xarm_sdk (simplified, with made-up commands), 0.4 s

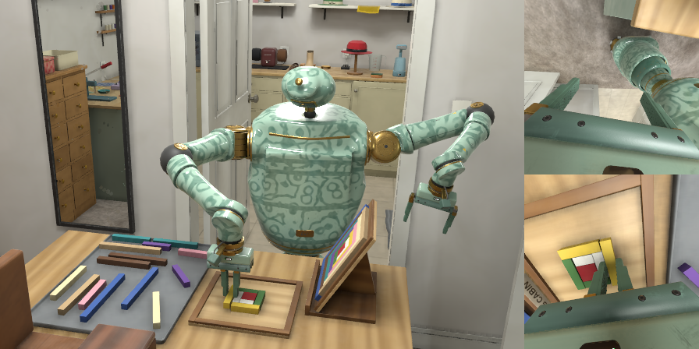R 583 -200 39, 0 1 -100, -14 -99 -1, 16. L 259 361 111, -22 -15 -96, -21 -96 19, 110. Base. Camera 1842 -63 806, -94 -5 -33, -6 100 2
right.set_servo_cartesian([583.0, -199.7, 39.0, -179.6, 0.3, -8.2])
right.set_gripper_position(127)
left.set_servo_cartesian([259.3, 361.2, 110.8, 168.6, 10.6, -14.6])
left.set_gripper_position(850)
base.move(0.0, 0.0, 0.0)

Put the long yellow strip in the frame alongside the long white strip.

right.set_servo_cartesian([583.1, -197.6, 37.3, -179.5, 0.3, -8.2])
right.set_gripper_position(73)
left.set_servo_cartesian([259.1, 361.1, 111.0, 168.6, 10.6, -14.6])
base.move(0.0, 0.1, 0.0)
